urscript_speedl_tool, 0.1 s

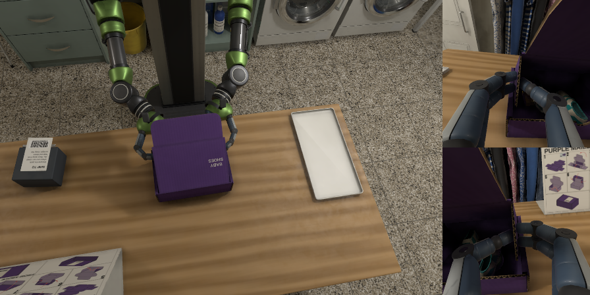R -152 893 367, 17 19 -97, -99 0 -17, 0, tips 0 -10 129, 12 7 129, -12 7 129. L 58 888 418, 16 19 -97, -99 0 -16, 0, tips 0 10 144, 12 -6 144, -12 -7 145. Base. Camera 1010, 5 91 42, 100 -6 0

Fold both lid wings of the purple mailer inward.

speedl(in_tool([-0.006, 0.000, 0.002, 0.00, 0.00, 0.00]), a=5) # right
rq_move(249) # right
set_thumb([0.000, -0.012, 0.003]) # right
set_index([0.000, 0.011, 0.002]) # right
set_middle([0.000, 0.020, 0.000]) # right
speedl(in_tool([0.000, 0.000, 0.000, 0.00, 0.00, 0.00]), a=5) # left
rq_move(250) # left
set_thumb([0.000, 0.014, 0.001]) # left
set_index([0.000, -0.012, 0.001]) # left
set_middle([0.000, -0.020, 0.001]) # left
set_base([0.000, 0.000, 0.00])
